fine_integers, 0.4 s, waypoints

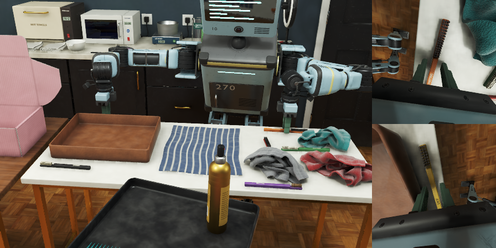R 467 -530 825, 1 0 -100, -99 -11 -1, 29. L 407 229 818, 0 0 -100, 100 9 0, 33. Base. Camera 1824 80 1477, -89 -17 -43, -19 98 1
46746,-52999,82531,-23343,20847,-118,2877,40742,22922,81805,21156,23224,54,3263,0,0,0

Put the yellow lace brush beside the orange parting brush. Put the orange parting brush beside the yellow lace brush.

46718,-52989,81658,-23360,20808,-133,2877,40718,22908,81275,21028,23332,44,3263,0,1,0
